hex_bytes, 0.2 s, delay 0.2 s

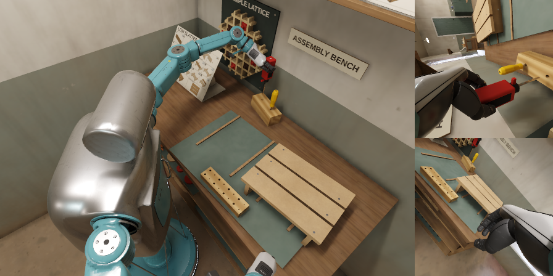R 131 737 137, 0 100 0, 67 0 74, 17, tips 15 30 124, 24 63 125, 7 63 125. L 296 672 1019, 72 61 32, -38 -4 92, 36, tips 15 -21 124, 24 -72 126, 6 -71 125. Base. Camera 959, 0 77 64, 100 0 0

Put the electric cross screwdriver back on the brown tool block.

800800800800800800D018008008008008008008008008008347FE828800800800C9B800800800800800800800800800800800800
